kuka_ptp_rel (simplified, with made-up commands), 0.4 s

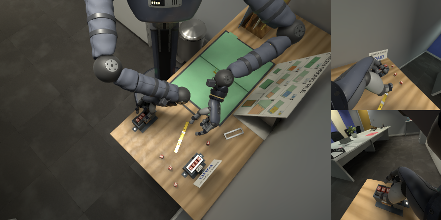R joints 70 -2 -121 77 75 -113 -122, 439 -121 100, 50 -50 -70, -70 -71 0, 18, tips 15 24 124, 16 70 126, 7 44 65, -10 41 59, -22 41 52. L joints 41 53 -75 116 -2 -41 134, 532 109 186, 30 -73 -62, -92 -39 0, 22, tips 15 -21 124, 15 -73 126, 6 -43 74, -10 -40 66, -21 -39 60. Torso joints 837. Base. Camera 755 -15 981, -36 1 -93, 3 100 -1

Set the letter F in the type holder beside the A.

R: PTP_REL {A1 3.32, A2 -0.28, A3 -3.88, A4 6.20, A5 -17.08, A6 4.70, A7 -16.47}
R: GRIP(21.5)
R: SET_middle({middle_x -1.0, middle_y -0.1, middle_z 4.3})
R: SET_ring({ring_x 0.1, ring_y 0.1, ring_z 1.0})
R: SET_little({little_x 0.2, little_y -1.3, little_z 4.0})
L: PTP_REL {A1 0.02, A2 -0.08, A3 -0.02, A4 -0.12, A5 0.02, A6 0.03, A7 -0.03}
L: GRIP(21.9)
